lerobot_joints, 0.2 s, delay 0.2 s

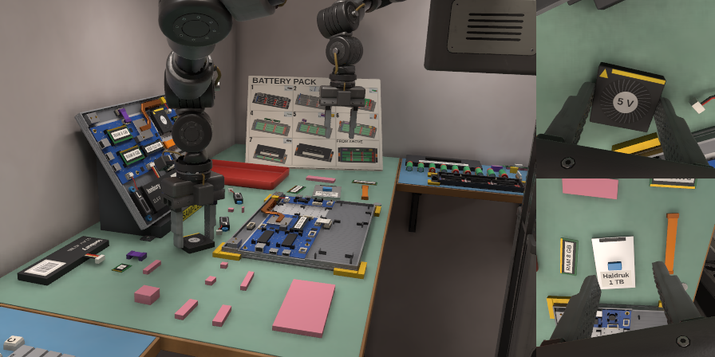R joints 92 56 -120 132 -68 -17 53, 349 -350 973, 0 0 -100, -94 -33 0, 51. L joints 78 10 -122 75 -54 -3 -54, 525 136 838, 0 0 -100, -53 -85 0, 58. Torso joints 872. Base. Camera 95 987 1222, 30 -91 -27, -95 -32 3
{"right_j1.pos": 91.9, "right_j2.pos": 56.3, "right_j3.pos": -119.9, "right_j4.pos": 131.9, "right_j5.pos": -67.5, "right_j6.pos": -17.4, "right_j7.pos": 52.6, "right_grip.pos": 46, "left_j1.pos": 78.0, "left_j2.pos": 10.2, "left_j3.pos": -122.5, "left_j4.pos": 75.2, "left_j5.pos": -53.8, "left_j6.pos": -3.3, "left_j7.pos": -54.5, "left_grip.pos": 52, "t1.pos": 871.7, "forward.pos": 0.0, "left.pos": 0.0, "turn_left.pos": 0.0}

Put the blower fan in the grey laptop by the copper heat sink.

{"right_j1.pos": 91.9, "right_j2.pos": 56.3, "right_j3.pos": -119.9, "right_j4.pos": 131.9, "right_j5.pos": -67.5, "right_j6.pos": -17.4, "right_j7.pos": 52.6, "right_grip.pos": 46, "left_j1.pos": 78.9, "left_j2.pos": 10.6, "left_j3.pos": -122.1, "left_j4.pos": 76.5, "left_j5.pos": -54.5, "left_j6.pos": -3.3, "left_j7.pos": -53.8, "left_grip.pos": 43, "t1.pos": 871.8, "forward.pos": 0.0, "left.pos": 0.0, "turn_left.pos": 0.0}
